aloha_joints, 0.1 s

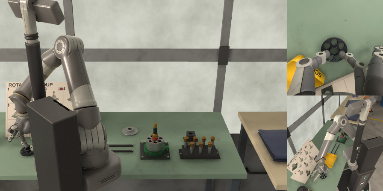R joints -66 34 37 116 -44 47 10, -1 477 30, 0 0 -100, -21 98 0, 26, tips 0 -28 175, 30 119 162, 0 21 178, -30 120 161. Torso joints 760. Camera -634 -1078 1088, 61 66 -44, 74 -67 1
[-1.158, 0.599, 0.648, 2.024, -0.775, 0.813, 0.176, 0.17, 0.000, -0.028, 0.175, 0.030, 0.119, 0.162, 0.000, 0.021, 0.178, -0.030, 0.120, 0.161, 0.760]

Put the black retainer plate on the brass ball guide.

[-1.084, 0.517, 0.701, 2.054, -0.724, 0.861, 0.094, 0.07, 0.000, -0.020, 0.172, 0.030, 0.110, 0.169, 0.000, 0.008, 0.173, -0.030, 0.112, 0.167, 0.760]
